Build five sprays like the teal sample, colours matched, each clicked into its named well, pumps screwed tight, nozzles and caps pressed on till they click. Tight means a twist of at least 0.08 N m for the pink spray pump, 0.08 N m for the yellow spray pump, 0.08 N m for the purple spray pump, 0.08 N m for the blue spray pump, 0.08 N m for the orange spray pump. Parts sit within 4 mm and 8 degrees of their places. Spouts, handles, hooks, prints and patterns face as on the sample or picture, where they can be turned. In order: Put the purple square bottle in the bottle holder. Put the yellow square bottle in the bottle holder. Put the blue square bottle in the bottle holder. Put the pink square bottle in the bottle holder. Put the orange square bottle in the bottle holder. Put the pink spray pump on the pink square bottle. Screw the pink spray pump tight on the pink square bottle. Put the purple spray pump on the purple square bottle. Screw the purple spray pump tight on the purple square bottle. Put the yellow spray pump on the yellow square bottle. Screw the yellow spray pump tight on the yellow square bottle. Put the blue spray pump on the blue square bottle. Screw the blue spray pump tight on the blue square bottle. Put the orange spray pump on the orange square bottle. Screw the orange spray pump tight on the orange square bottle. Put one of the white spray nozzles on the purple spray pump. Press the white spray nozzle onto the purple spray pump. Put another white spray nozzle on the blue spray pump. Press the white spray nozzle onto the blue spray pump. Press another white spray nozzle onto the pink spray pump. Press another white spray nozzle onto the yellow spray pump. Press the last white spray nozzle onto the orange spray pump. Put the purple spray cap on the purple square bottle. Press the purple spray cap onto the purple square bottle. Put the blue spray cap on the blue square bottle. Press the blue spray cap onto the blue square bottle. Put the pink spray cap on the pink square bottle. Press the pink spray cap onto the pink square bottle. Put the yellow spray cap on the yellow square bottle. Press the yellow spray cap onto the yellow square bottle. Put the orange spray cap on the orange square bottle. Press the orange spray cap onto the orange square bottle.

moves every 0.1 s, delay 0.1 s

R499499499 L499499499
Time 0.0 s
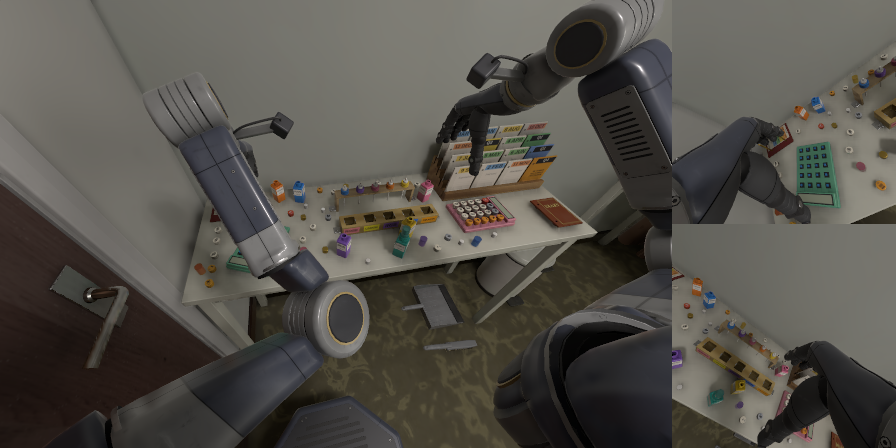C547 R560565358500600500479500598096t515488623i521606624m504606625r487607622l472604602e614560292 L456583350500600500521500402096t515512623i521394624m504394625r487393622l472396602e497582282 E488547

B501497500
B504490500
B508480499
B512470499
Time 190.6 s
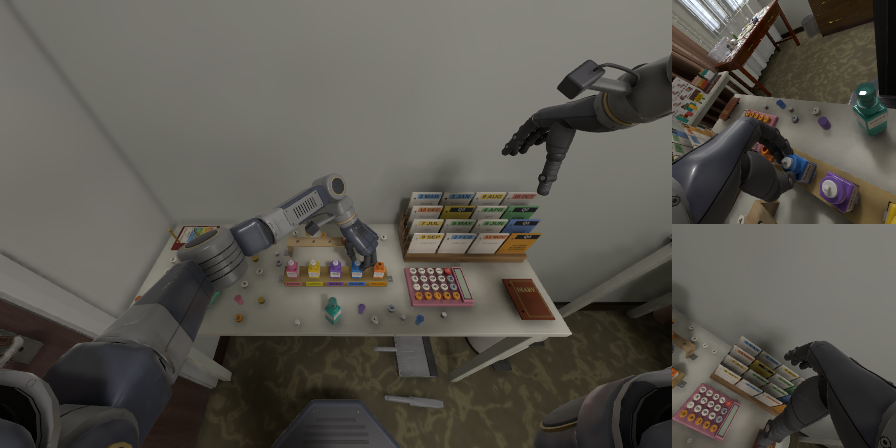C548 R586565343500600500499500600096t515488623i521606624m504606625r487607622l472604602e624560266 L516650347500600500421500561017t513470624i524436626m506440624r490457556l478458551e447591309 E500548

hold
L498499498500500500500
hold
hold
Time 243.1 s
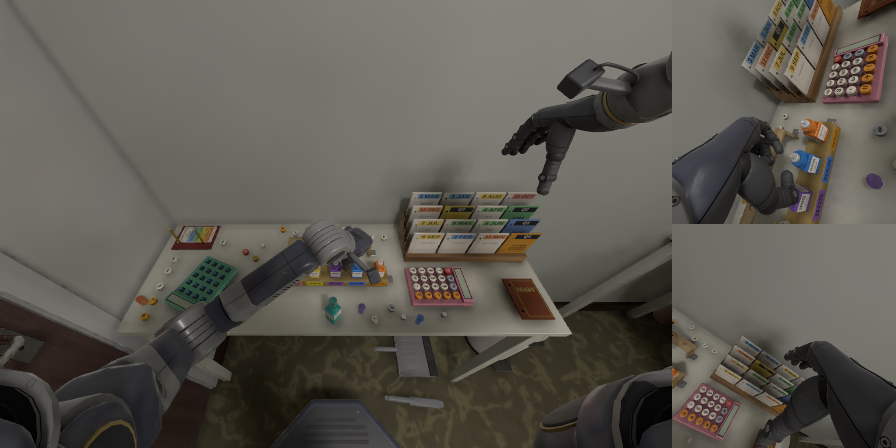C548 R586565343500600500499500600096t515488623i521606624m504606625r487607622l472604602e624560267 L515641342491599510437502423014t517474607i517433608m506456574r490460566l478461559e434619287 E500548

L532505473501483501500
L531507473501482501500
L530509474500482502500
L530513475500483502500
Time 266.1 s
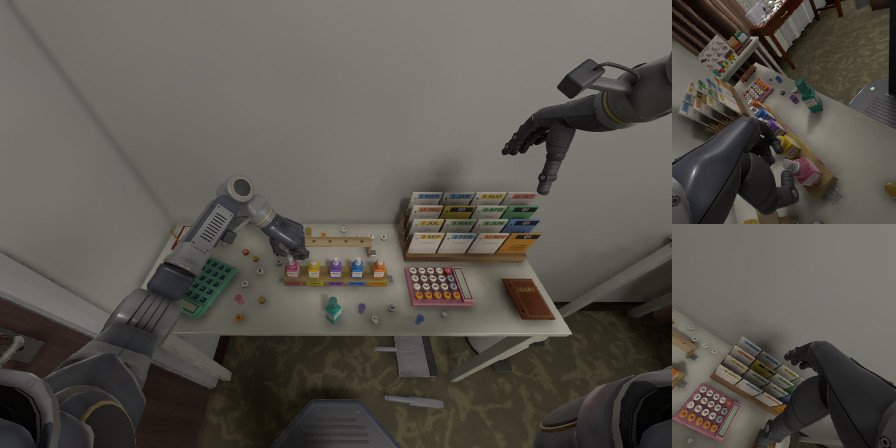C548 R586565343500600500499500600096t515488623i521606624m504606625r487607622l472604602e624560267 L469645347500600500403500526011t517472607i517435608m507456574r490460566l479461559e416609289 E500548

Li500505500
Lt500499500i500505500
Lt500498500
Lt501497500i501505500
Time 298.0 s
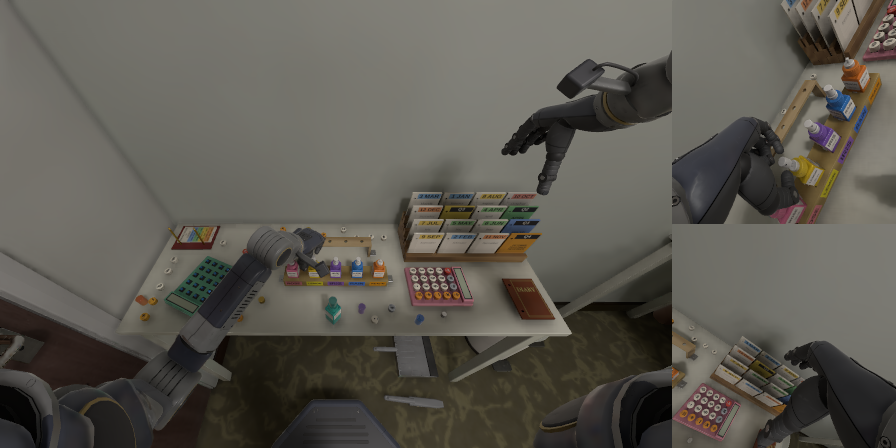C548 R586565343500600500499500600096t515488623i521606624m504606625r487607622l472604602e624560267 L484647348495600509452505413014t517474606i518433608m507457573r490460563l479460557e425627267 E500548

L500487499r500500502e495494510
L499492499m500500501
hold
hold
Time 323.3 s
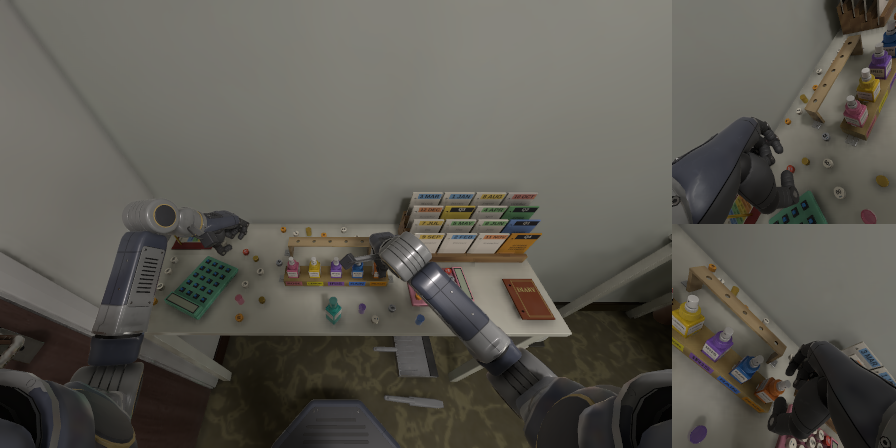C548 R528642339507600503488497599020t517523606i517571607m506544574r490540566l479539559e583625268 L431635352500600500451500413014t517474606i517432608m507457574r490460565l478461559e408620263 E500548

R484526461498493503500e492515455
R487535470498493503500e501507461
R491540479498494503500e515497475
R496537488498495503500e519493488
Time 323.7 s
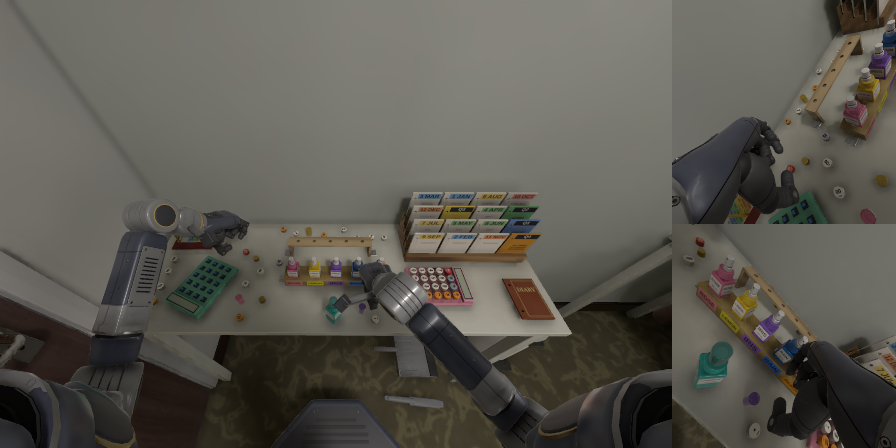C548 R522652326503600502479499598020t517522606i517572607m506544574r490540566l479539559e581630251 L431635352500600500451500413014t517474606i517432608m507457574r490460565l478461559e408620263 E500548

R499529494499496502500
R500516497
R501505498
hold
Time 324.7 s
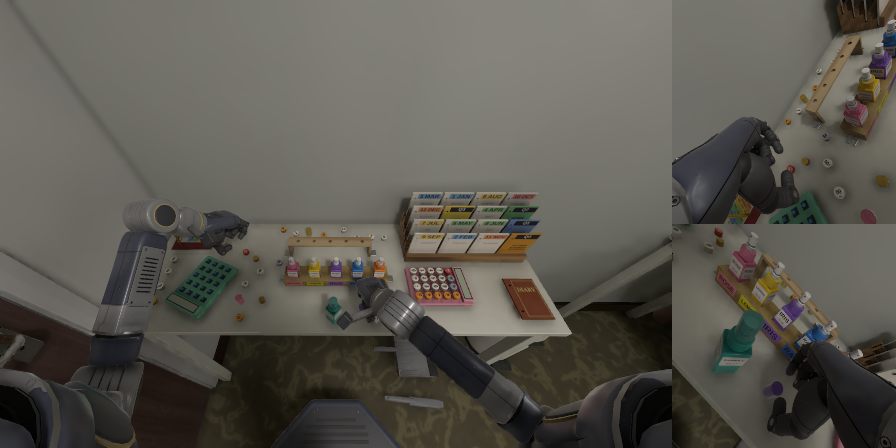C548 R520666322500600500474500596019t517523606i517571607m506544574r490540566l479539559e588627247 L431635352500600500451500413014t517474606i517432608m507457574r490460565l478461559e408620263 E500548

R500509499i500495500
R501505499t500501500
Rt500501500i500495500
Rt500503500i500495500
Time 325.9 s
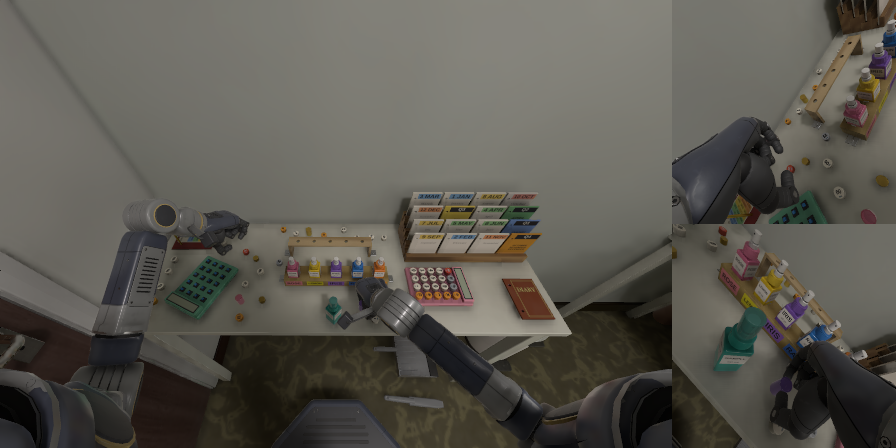C548 R520664323500600499469501595007t518531606i518561607m507544571r490540563l479540557e588627249 L431635352500600500451500413014t517474606i517432608m507457574r490460565l478461559e408620263 E500548

R489456517500482500500m500500497r500500497l500500498
R482463524500482500500e504481556
R477471532500482500500t500508496m500500497r500500497l500501498e504473562
R473480537500482501500e497471558
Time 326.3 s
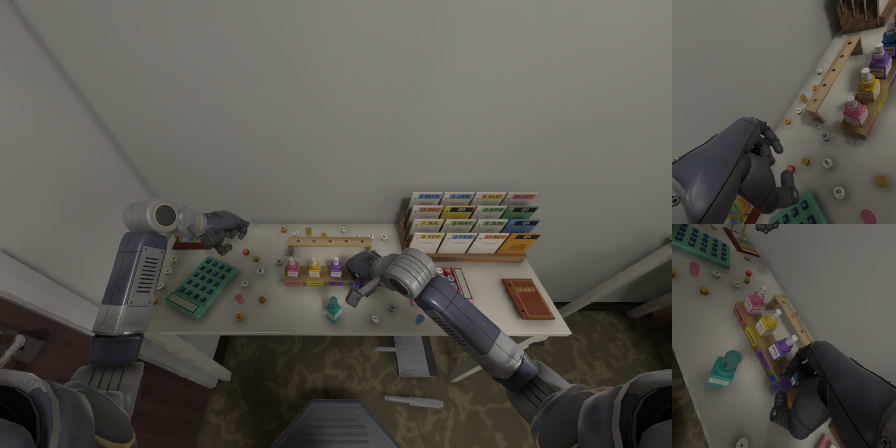C548 R516647328501600499447501585007t518531606i518561608m507544568r490540560l479540555e589622267 L431635352500600500451500413014t517474606i517432608m507457574r490460565l478461559e408620263 E500548

R472489538501483501500e490473549
R477496530501487501500i501490494m500500497r499501498l500501498
R485501520501491501500
R493503509
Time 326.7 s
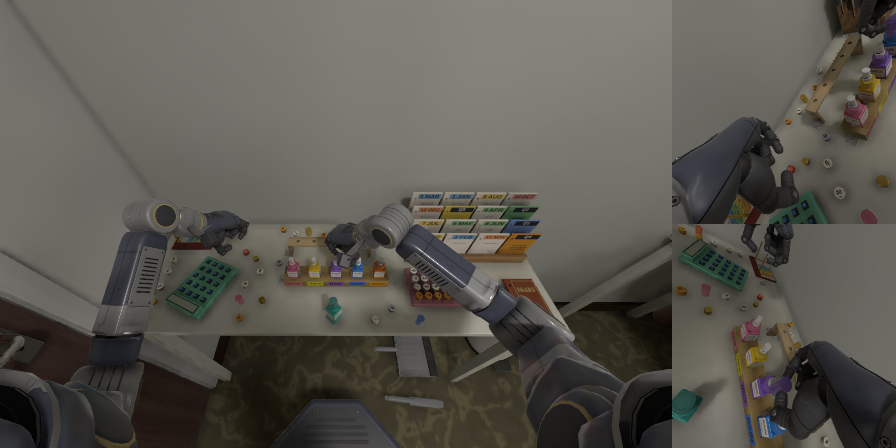C548 R504640344501600500427501568007t518531606i518561608m507544565r491540558l479541553e585611288 L431636352500600500451500413014t517474606i517432608m507457574r490460565l478461559e408620262 E500548

R499502502i502490495m500501499r500501499
R502501499500500501500
hold
Rr500502499
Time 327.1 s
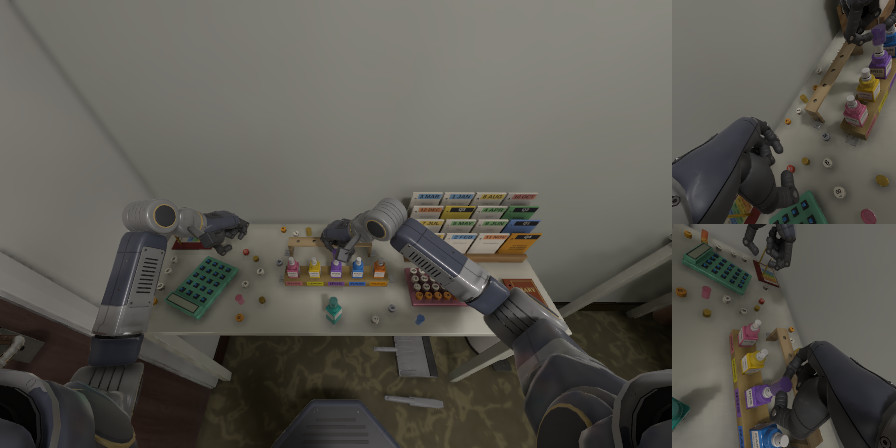C548 R501640348500600500423500564007t518531606i518561608m507544563r490541556l478541551e584610290 L431635352500600500451500413014t517474606i517432608m507457574r490460565l478461559e408620263 E500548

hold
R501501499501500500500
R501503498
R501507498
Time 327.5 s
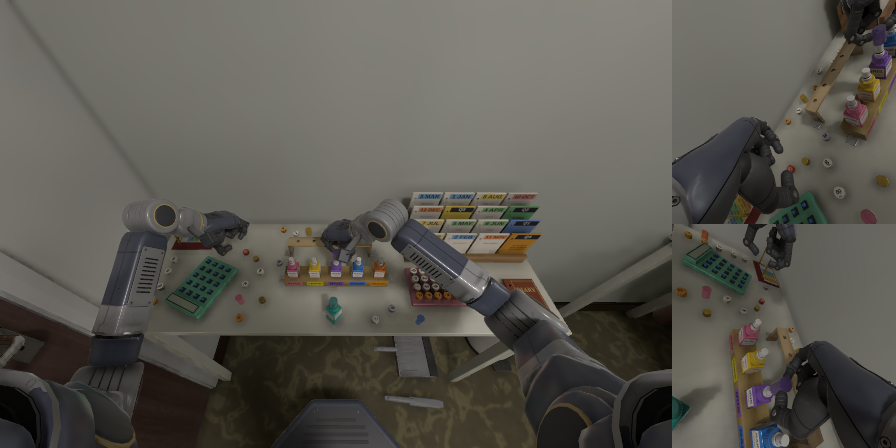C548 R501641348500600500423500564007t518531606i518561608m507545563r490543556l478542551e584610289 L431636352500600500451500413014t517474606i517432608m507457574r490460565l478461559e408620263 E500548

R501511499
R501511499
R501509499
R501506499
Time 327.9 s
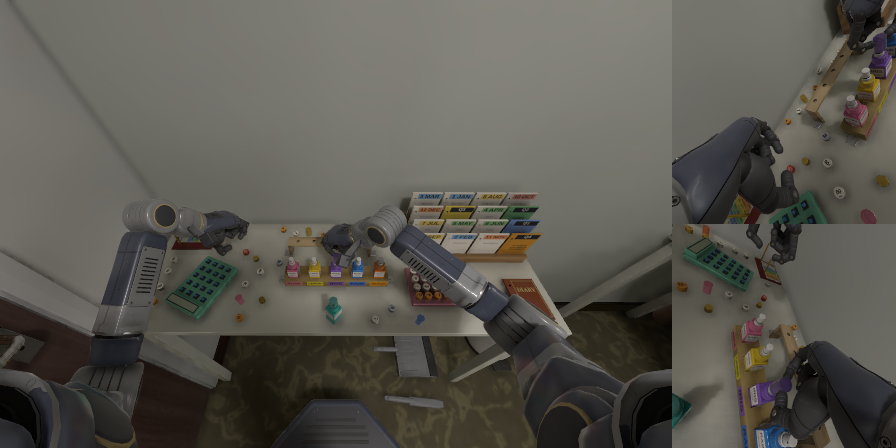C548 R502645348500600500423500564007t518531606i518561608m507545563r490543556l478542551e584612288 L431636352500600500451500413014t517474606i517432608m507457574r490460565l478461559e408620263 E500548

R500505499
R500503499
R501503498
hold
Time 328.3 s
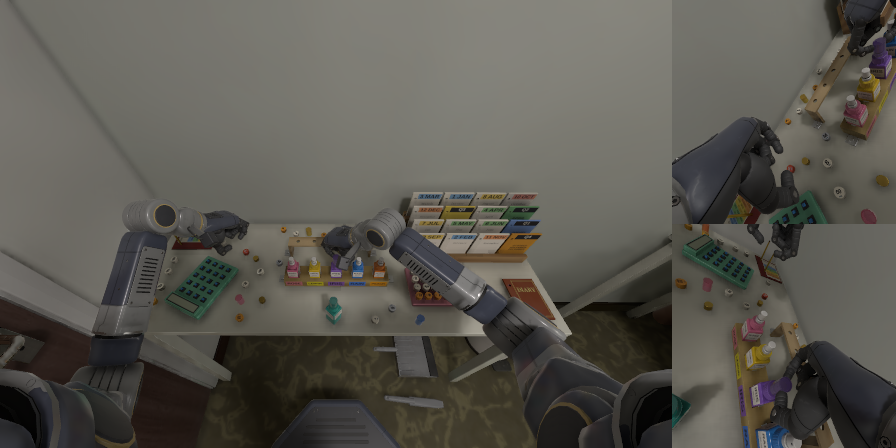C548 R502647348500600501423500564007t518531606i518561608m507545563r490543556l478542551e584613287 L431636352500600500451500413014t517474606i517432608m507457574r490460565l478461559e408620263 E500548

hold
hold
Rt500504498i501494497
Rt500499500i500499500
Rt500498500i500501500
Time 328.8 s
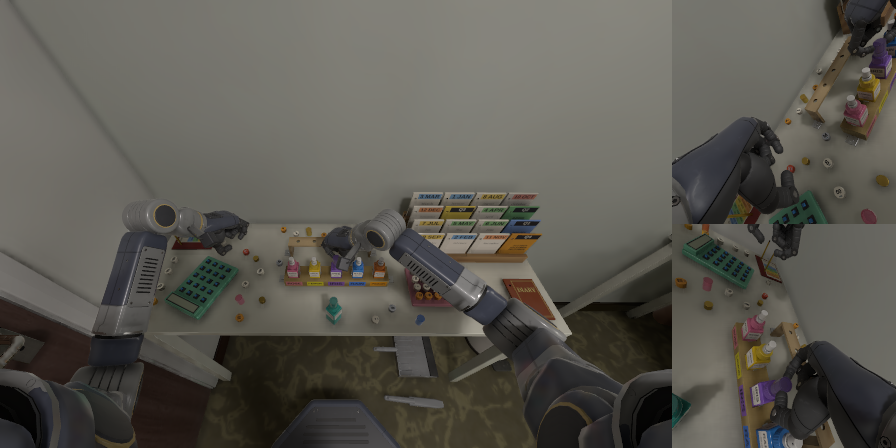C548 R502648348500600501423500564007t518531607i518562608m507545563r490543556l478542551e584613286 L431636352500600500451500413014t517474606i517432608m507457574r490460565l478461559e408620263 E500548

Rt500497500i500503500
Rt500496500i500504500
Ri500504500
hold
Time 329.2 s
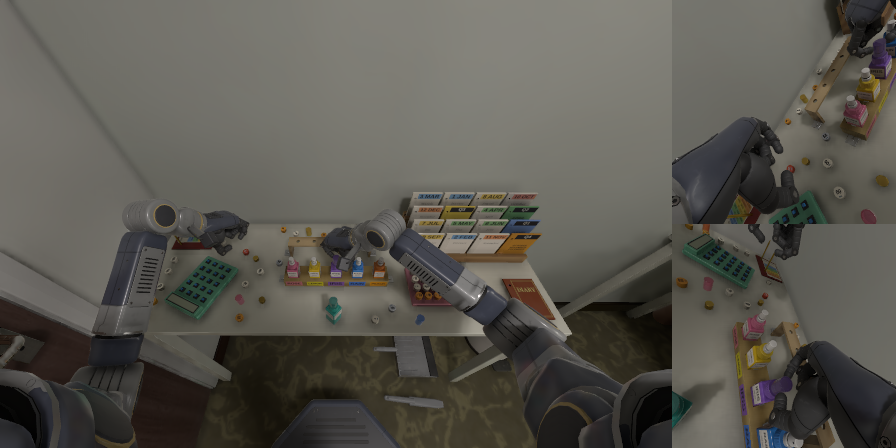C548 R502648348500600500423500564013t518527607i518565608m507545563r490543556l478542551e584613286 L431636352500600500451500413014t517474606i517432608m507457574r490460565l478461559e408620263 E500548

Rm500499505r500498504l500499502
R500495500t499500500m500498507l500498505
R500488499m500499509r500498507l500499504
R500487499r500500504
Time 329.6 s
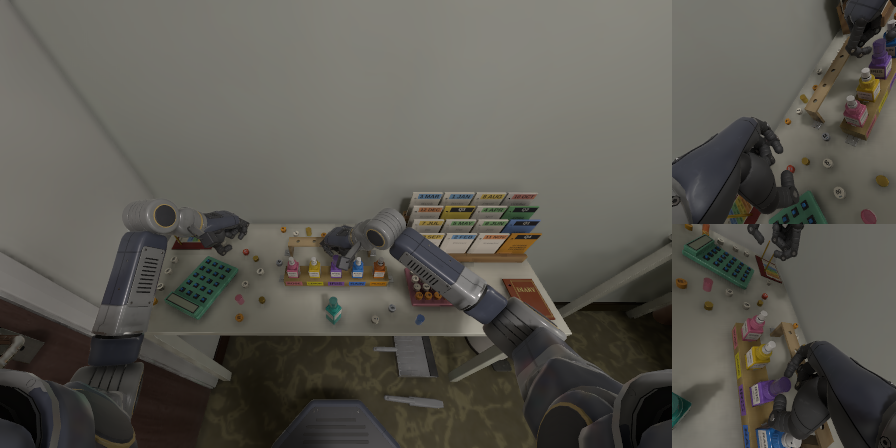C548 R502646348500600501423500564014t518526607i518567608m507543568r490541559l478540554e584613287 L431636352500600500451500413014t517474606i517432608m507457574r490460565l478461559e408620263 E500548

R501492499m500501504r500500503l501500502
Rm500500503r500500502l500500502
Rr500500502
Rr500500502l500500502
R497501502502500497500r500500502
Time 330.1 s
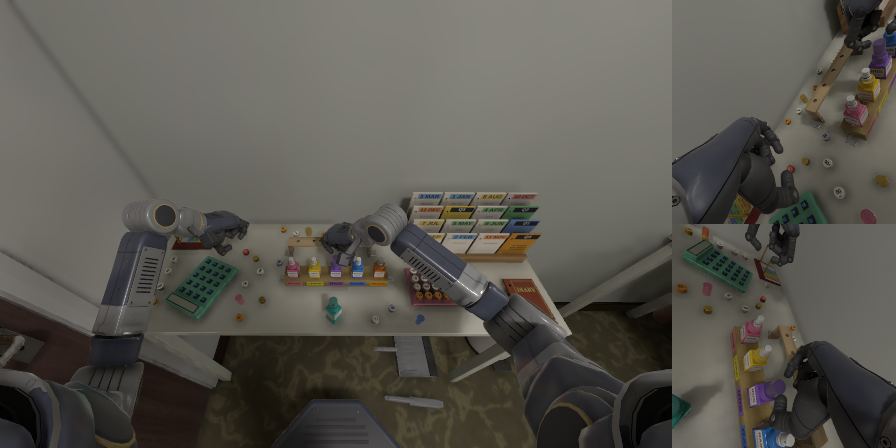C548 R502643348500600500423500564014t517526607i518567608m507543574r490541563l478540557e584612288 L431636352500600500451500413014t517474606i517432608m507457574r490460565l478461559e408620263 E500548

R489502507504500492500
R488502508504500491500r500499501
R493502504l501499501e494492511
R499504500500500498500
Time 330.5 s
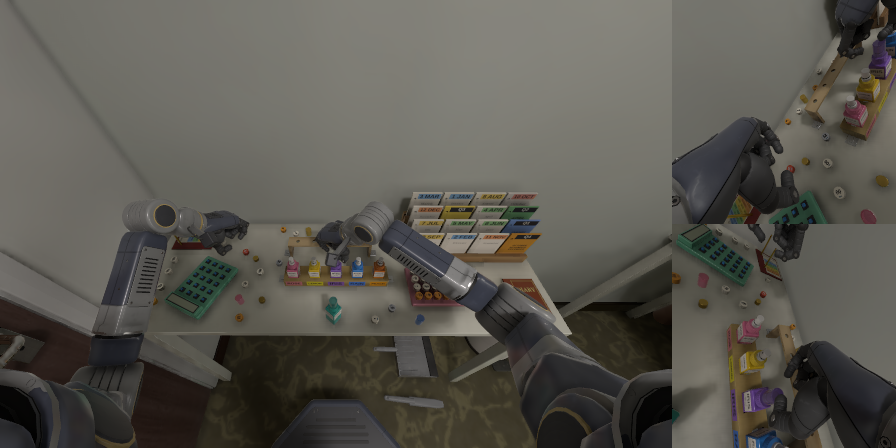C548 R498644351509599505423504564014t517526607i518567608m507543574r490541566l478540559e580609293 L431636352500600500451500413014t517474606i517432608m507457574r490460565l478461559e408620263 E500548

R502505498498500497500i499500499
R503508498497500496500
R503510498497501496500
R503512498497501496500
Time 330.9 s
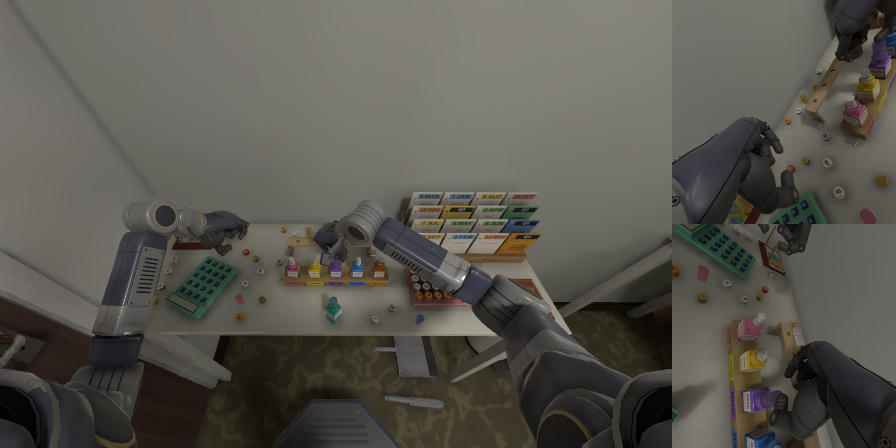C548 R498645351513599503423508564013t517527605i517567608m507543574r490540566l479539560e579607296 L431635352500600500451500413014t517474606i517432608m507457574r490460565l478461559e408620263 E500548

R503514499497500497500
R503515499497500497500t501497505
R503515499498500498500t502496506
R503515499t502495507
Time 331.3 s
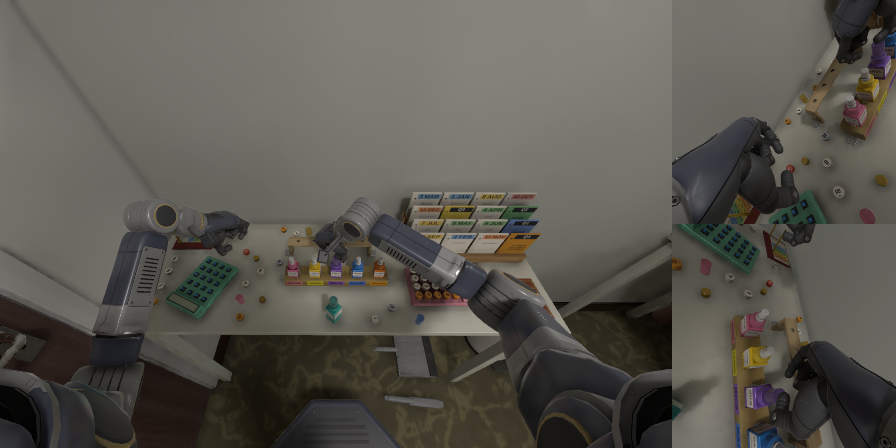C548 R499647351518598499424514564012t516529602i517567608m507543574r490540566l479539560e577606299 L431636352500600500451500413014t517474606i517432608m507457574r490460565l478461559e408620264 E500548

R503515499500500501500
R502512499502500503500t502494508
R501506499505499506500
R500501499506499508500t501494508
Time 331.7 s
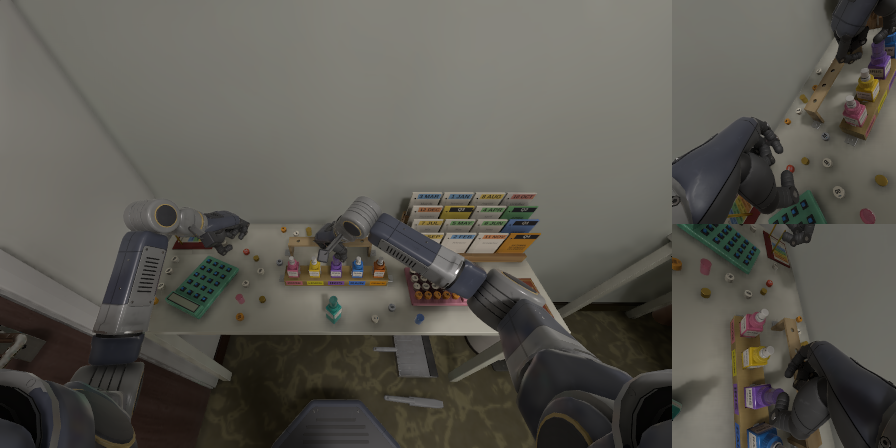C548 R499646352517599500424513564012t517528603i517567608m507543574r490540566l479539560e577606298 L431636353500600500451500413014t517474606i517432608m507457574r490460565l478461559e408620264 E500548

R500496499507499509500t501494507
R500495498507499507500
R500498498504500504500
hold
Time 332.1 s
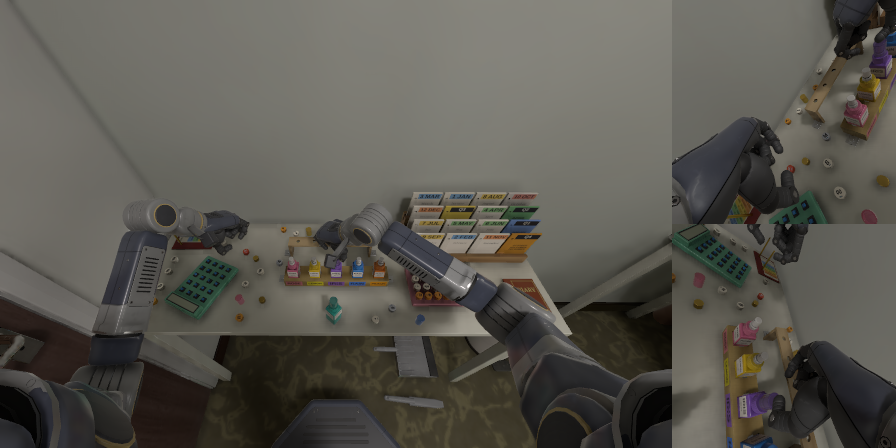C548 R498644351507599508423500563015t518525609i517567608m507543574r490540566l479539560e581610292 L431636352500600500451500413014t517474606i517432608m507457574r490460565l478461559e408620263 E500548

Rt500497501
R501501498t500498500
R501499498t499494499i499504500
R501494498t499494498
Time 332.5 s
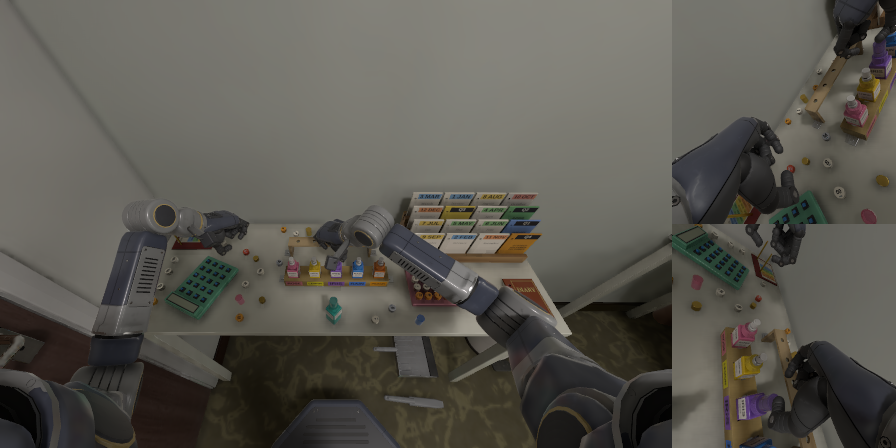C548 R497644351505599510423497564016t518524610i517567608m507543574r490540566l479539560e581611291 L431635352500600500451500413014t517474606i517432608m507457574r490460565l478461559e408620263 E500548

R511492493500498501500t499496498
R528495483499493501500t500502498i500501500e524502483
R540498475498490501500t500503498e532504472
R544500473498489501500e531505466
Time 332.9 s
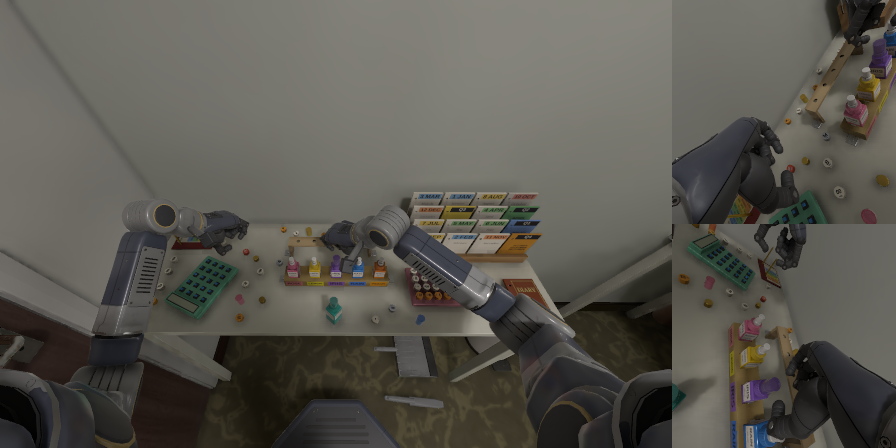C548 R505641347503600509419497558022t517520608i517571608m507543574r490540566l479539560e586611287 L431635352500600500451500413014t517474606i517432608m507457574r490460565l478461559e408620263 E500548

R544501473498489500500e528504464
R543502473498489500500e524503464
R542504474497489500500t500501500e521502464
R542506474497489500500e519500464
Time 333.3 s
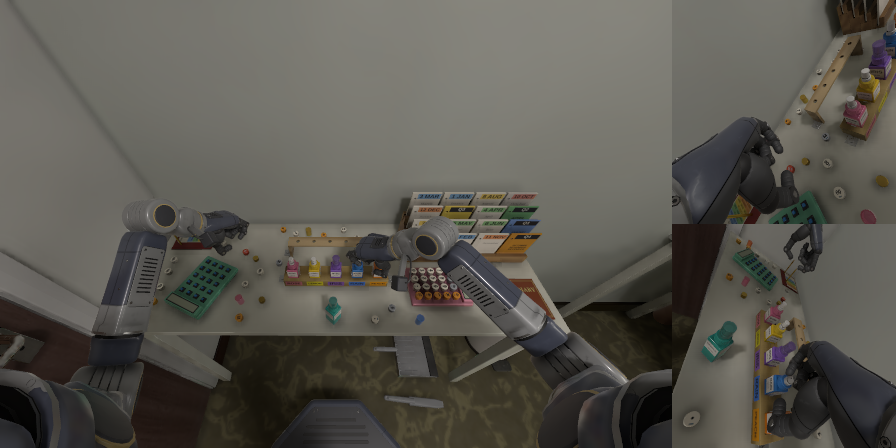C548 R524642336501600507411498545021t517522606i517571608m507543574r490540566l479539560e598613272 L431635352500600500451500413014t517474606i517432608m507457574r490460565l478461559e408620263 E500548

R543508474498489500500e516499464
R543510474498489500500
R541513474497489500500
R539518475497489500500
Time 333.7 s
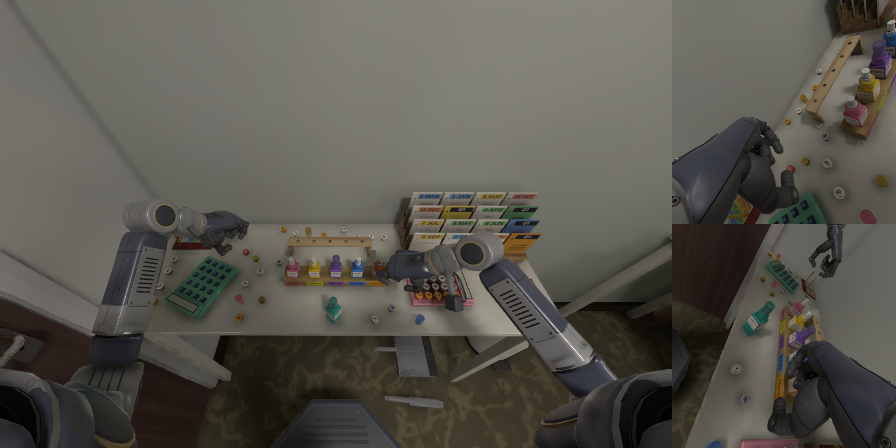C548 R542646325500600505405498530020t517523606i517571608m507543574r490540566l479539560e605614255 L431635352500600500451500413014t517474606i517432608m507457574r490460565l478461559e408620263 E500548

R536525478497489500500
R531532481497489500500
R521533486498490500500
R511529493499493499500e500501499
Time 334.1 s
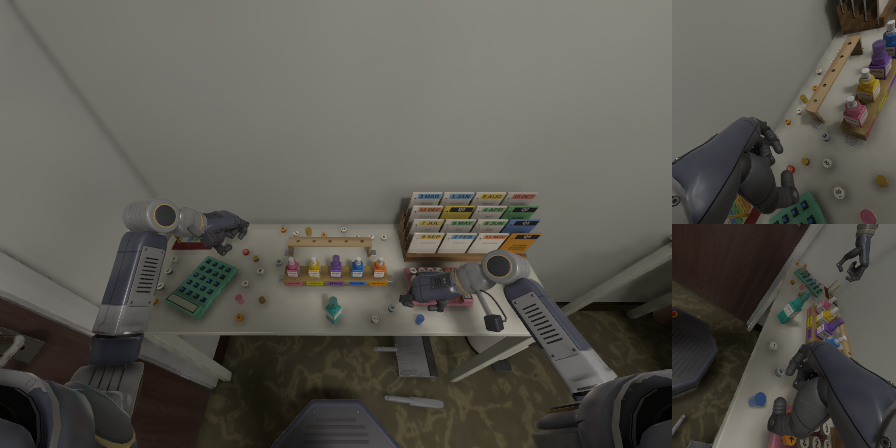C548 R556656317499600501401499516020t517523606i517571608m507543574r490540566l479539560e607614243 L431635352500600500451500413014t517474606i517432608m507457574r490460565l478461559e408620263 E500548

R504520497499496499500e500500503
R501509498e500500503
hold
hold
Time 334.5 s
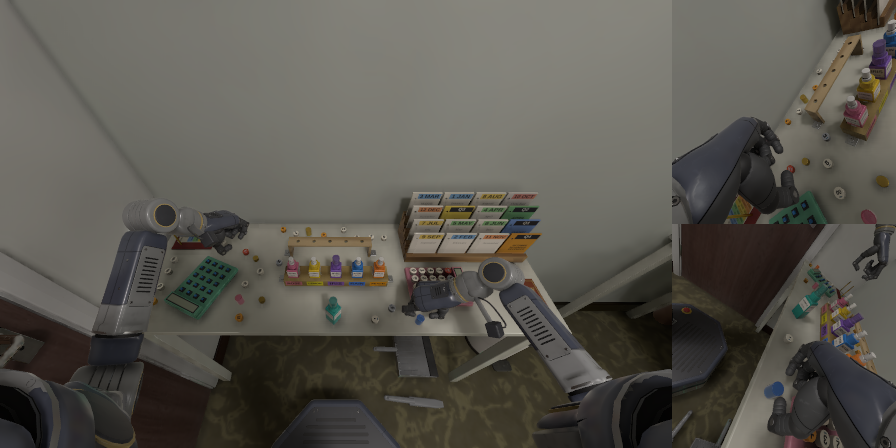C548 R559665315500600500400500508020t517523606i517571608m507543574r490540566l479539560e606614243 L431635352500600500451500413014t517474606i517432608m507457574r490460565l478461559e408620263 E500548

hold
hold
R500499500
hold
R499499500
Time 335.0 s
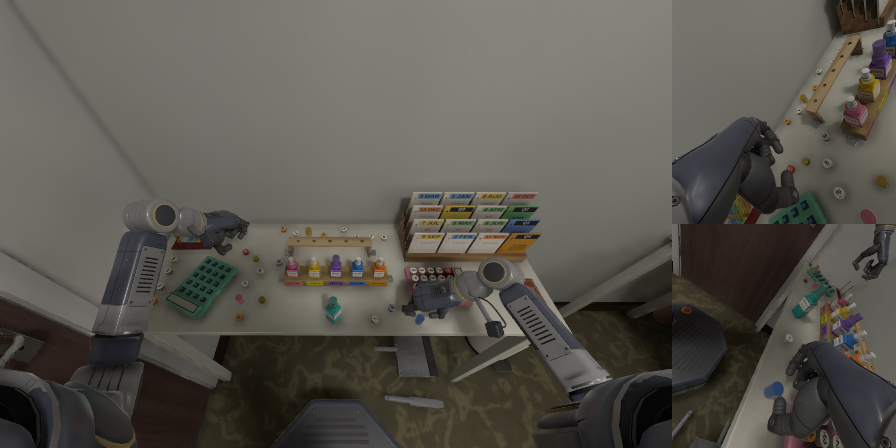C548 R559665315500600500400500509020t517523606i517571608m507543574r490540566l479539560e606614243 L431635352500600500451500413014t517474606i517432608m507457574r490460565l478461559e408620263 E500548

hold
hold
hold
R500508499t500505500i500495500
R500515499
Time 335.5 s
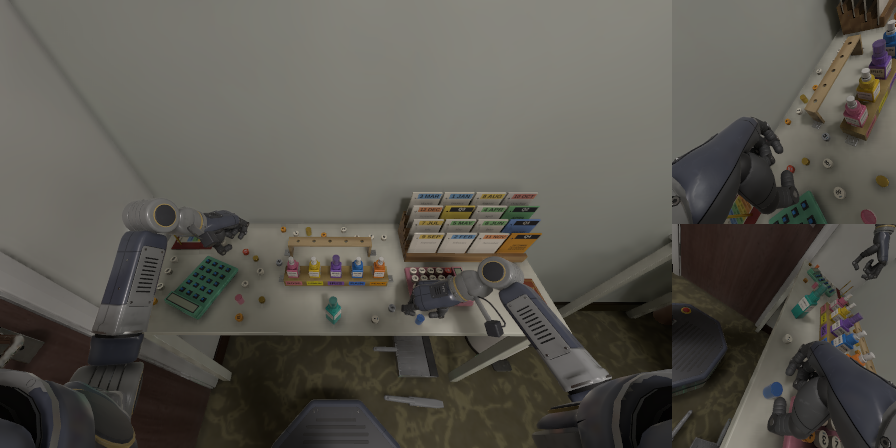C548 R558665315500600500400500509020t517523606i517571608m507543574r490540566l479539560e606614243 L431635352500600500451500413014t517474606i517432608m507457574r490460565l478461559e408620263 E500548

R500514499
R500510499i500495500
Rt500501500i500495500
R500501499t501502500i501495500
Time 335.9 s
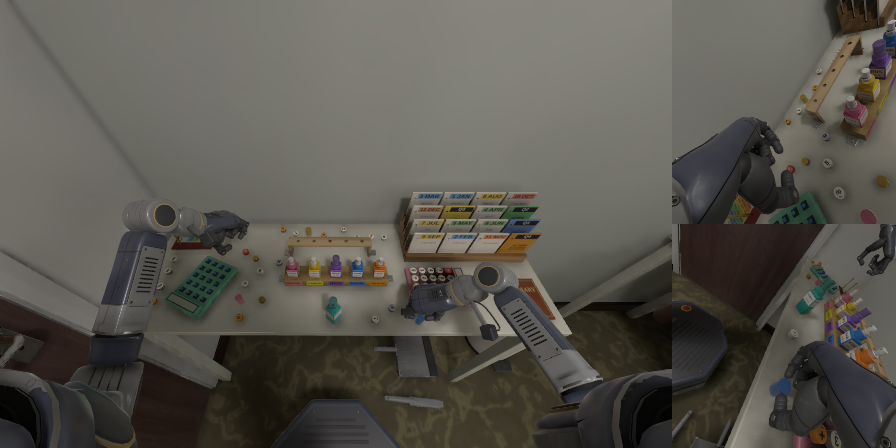C548 R558671315500600500400500509012t517527606i517566608m507543574r490540566l479539560e605616243 L431635352500600500451500413014t517474606i517432608m507457574r490460565l478461559e408620263 E500548

Rt501503500i501495500
Rt500504500i500495500
Rt500501499i500498499
R500499499t500504498i501495497m500500498r500501498l500501498
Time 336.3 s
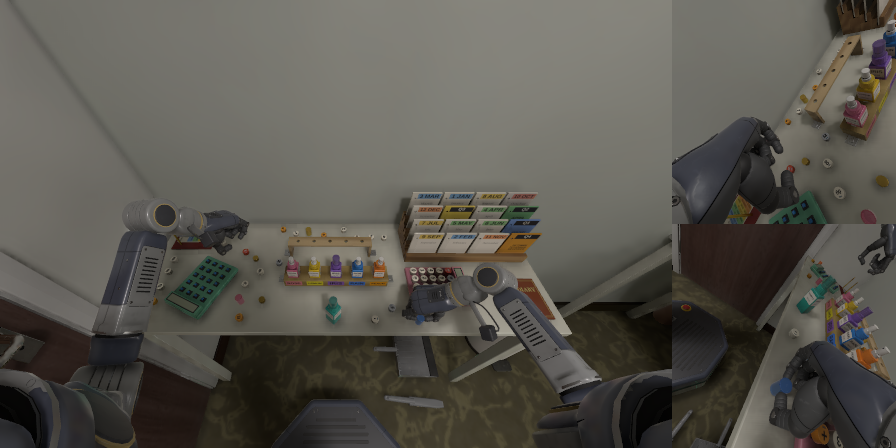C548 R558671315500600500400500509008t518529607i518561608m507543574r490540566l479539560e605616243 L431635352500600500451500413014t517474606i517432608m507457574r490460565l478461559e408620263 E500548

R500494500t501508496i502492495m500500497r500500497l500500497
R500485500m500500497l501500497
R497471501500505500500t501509496i502490495m500500497r500500497l501500497
R493459504501510500500t500509496m500500497r500500497
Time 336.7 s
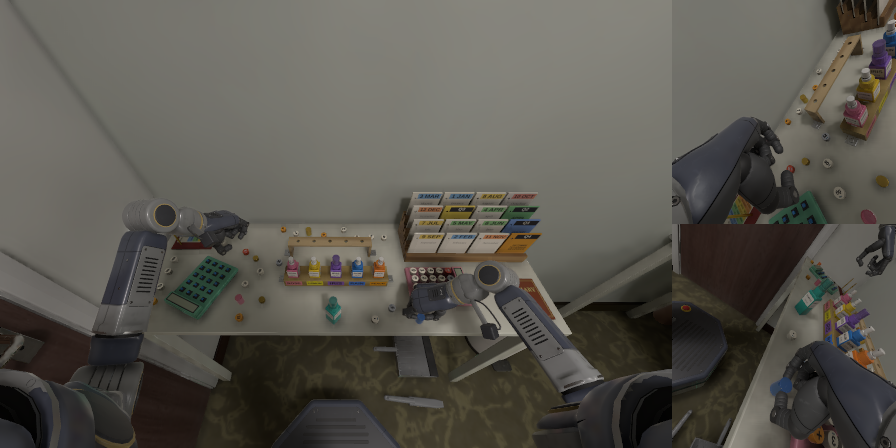C548 R558668315500600500400500509007t518530606i518561608m507543572r490540564l479539557e605615243 L431635352500600500451500413014t517474606i517432608m507457574r490460565l478461559e408620263 E500548

R487457509500512500500m500500497l500500498e507493508
R481460515500513500500m500500497r500500497l500500498e506492519
R474467521500513500500
R469474524500512500500m500500497r500500497l500501498
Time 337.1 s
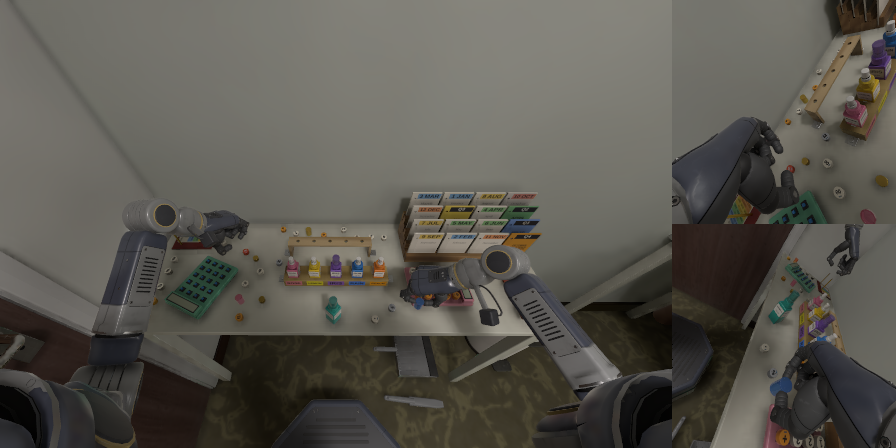C548 R553650320500600500403500526006t518531606i519561608m507543568r491540561l479539554e608612247 L431635352500600500451500413014t517474606i517432608m507457574r490460565l478461559e408620263 E500548

R466481526500512500500
R465486527500513500500m500500497r499501498l500501498
R464490528501513500500
R463493529501513500500
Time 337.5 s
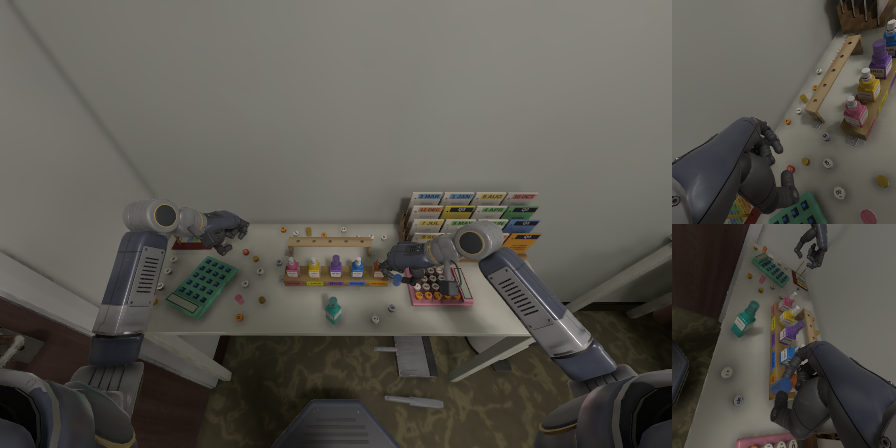C548 R538641331500600500410501543006t518531607i519561608m507543565r490540558l479540552e605611262 L431636352500600500451500413014t517474606i517432608m507457574r490460565l478461559e408620263 E500548

R463496529501513500500m500501499r500501499l500501499e484494539
R465499528501512500500
R473501522501509500500
R482503514500506501500t501508496m500501499r500502499
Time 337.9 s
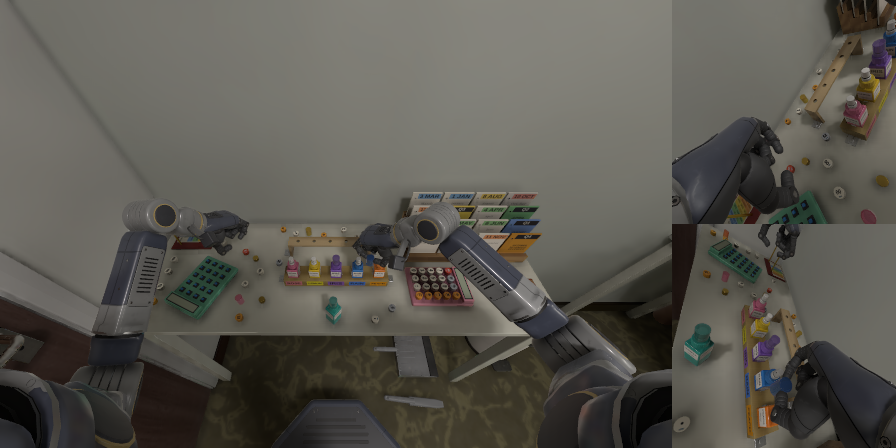C548 R522639344501600500419501559007t518531607i519561608m507544563r490541557l478541551e598609279 L431635352500600500451500413014t517474606i517432608m507457574r490460565l478461559e408620263 E500548

R492503506500504501500
hold
R501500499501500500500
hold
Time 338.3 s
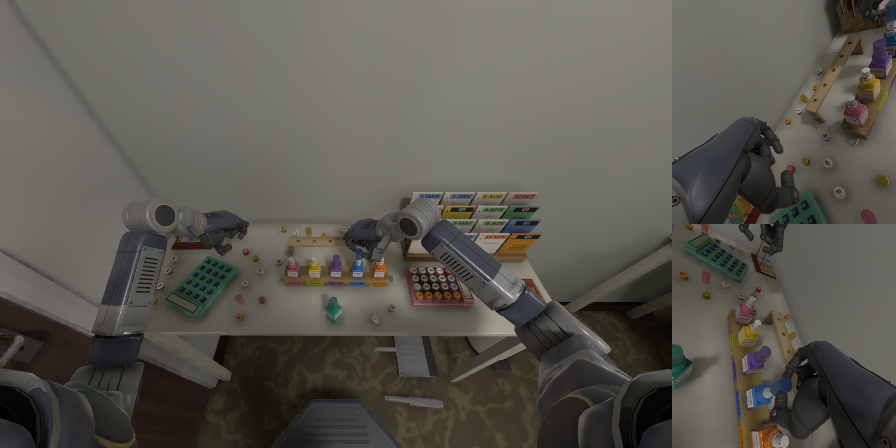C548 R517640348500600500423500564007t518531607i519561608m507545563r490543556l478542551e595609283 L431635352500600500451500413014t517474606i517432608m507457574r490460565l478461559e408620263 E500548

hold
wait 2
R501500498
hold
hold
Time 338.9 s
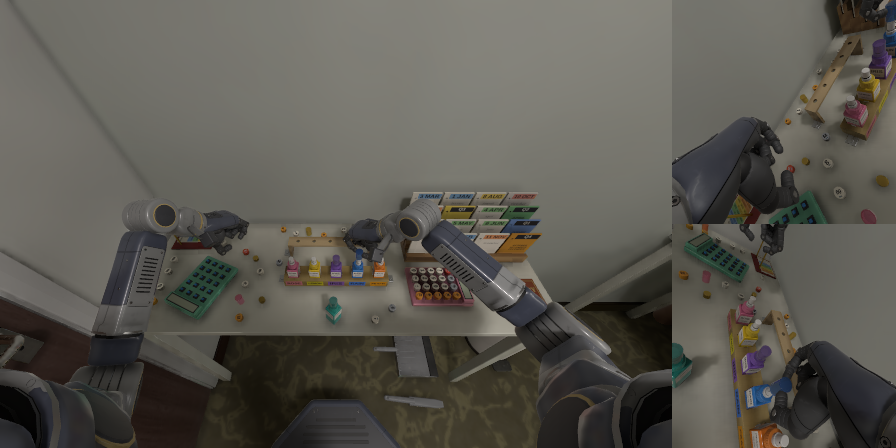C548 R517640348500600500423500564007t518531607i519561608m507545562r490543556l478542551e595609283 L431635352500600500451500413014t517474606i517432608m507457574r490460565l478461559e408620263 E500548

hold
R501501499
R501503499501500501500
R501507499
R501510499
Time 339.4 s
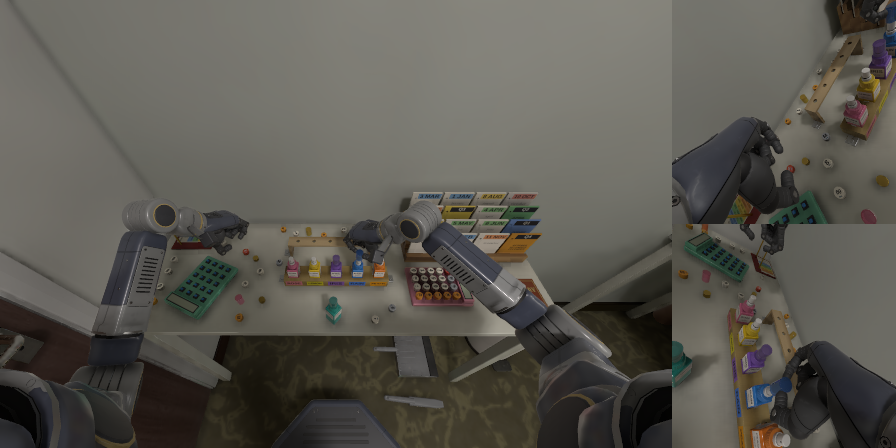C548 R517642348499600501423499564007t518531607i519561608m507545562r490543556l478542551e595609282 L431635352500600500451500413014t517474606i517432608m507457574r490460565l478461559e408620263 E500548

R500510499
R500509499
R501507499
R501505499
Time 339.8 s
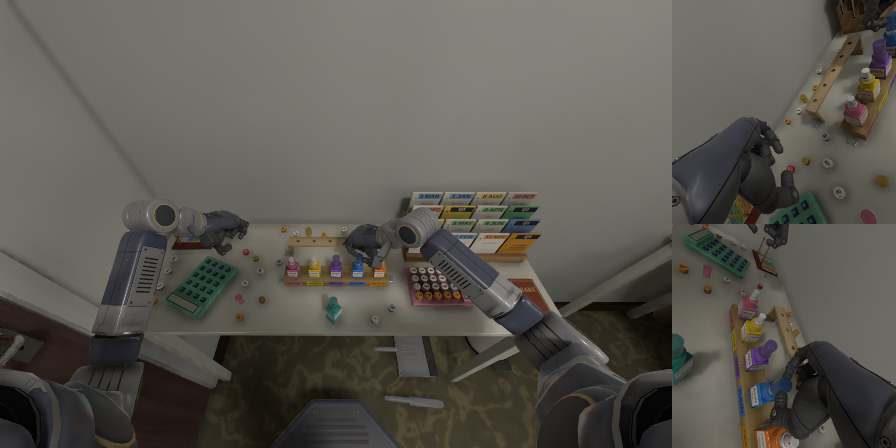C548 R517646348499600501423499564007t518531607i519561608m507545562r490543556l478542551e594612280 L431635352500600500451500413014t517474606i517432608m507457574r490460565l478461559e408620263 E500548

R500503499
hold
R501502498
hold
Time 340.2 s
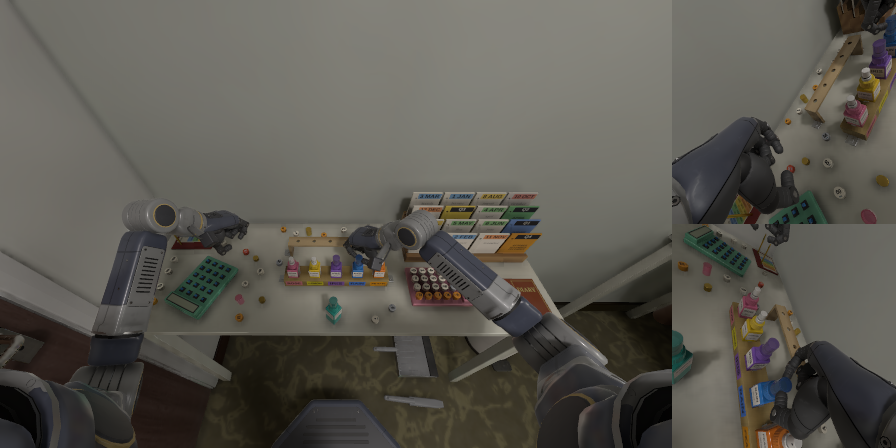C548 R517647348499600501423499564007t518531607i519561608m507545562r490543556l478542551e594612279 L431635352500600500451500413014t517474606i517432608m507457574r490460565l478461559e408620263 E500548

hold
hold
Rt500504498i500494497
Rt501500500i500499500
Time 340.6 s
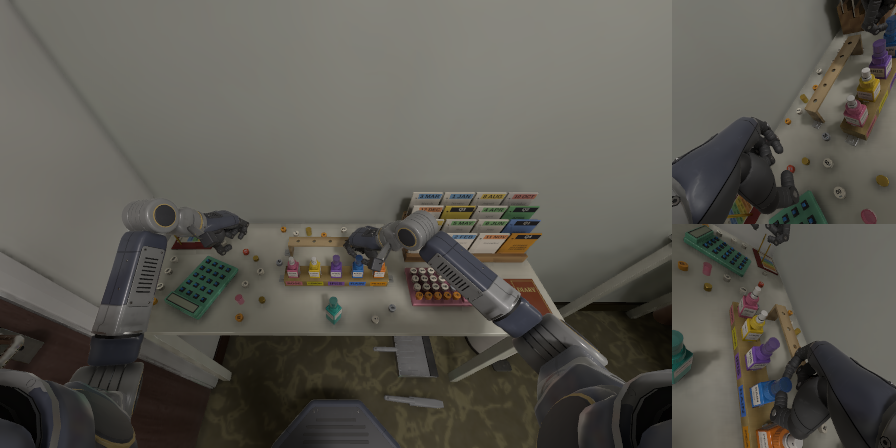C548 R518647348499600501423498564007t518531607i519561608m507545562r490543556l478542551e594612279 L431635352500600500451500413014t517474606i517432608m507457574r490460565l478461559e408620263 E500548

Rt500498500i500501500
R500499499t500497500i501503500
R500499499t499496500i500504500
Rt499496500i499505500m500499503r500499502l500499501
